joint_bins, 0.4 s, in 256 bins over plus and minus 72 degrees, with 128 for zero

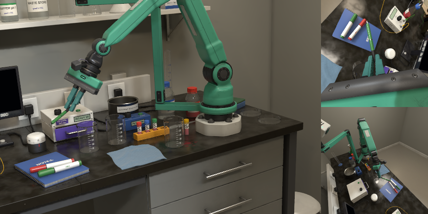R joints 54 18 109 19 -59, 317 -440 1069, 32 -45 -83, -1 -88 47, 7. Camera 1576 219 1445, -93 -26 -27, -26 97 -5

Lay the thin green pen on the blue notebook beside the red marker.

123 147 114 128 184 1
